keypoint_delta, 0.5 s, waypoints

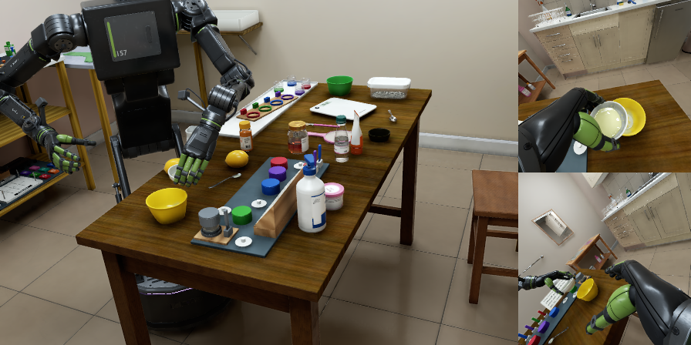R -564 601 1421, 96 26 -10, -11 1 -99, 96, tips 15 -12 123, 21 106 124, 4 106 125, -13 107 122, -28 104 102. L -257 633 1301, -41 90 11, 22 -1 97, 75, tips 15 -4 126, 21 -96 127, 3 -92 125, -12 -93 122, -27 -93 108. Base. Camera 1514, -4 45 89, 100 9 0

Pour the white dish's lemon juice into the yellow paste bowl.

R500500500500500500500500500t500500500 L464520473509501493499499527t501471499i499516502m501514499r500500500l500500500 B500500500
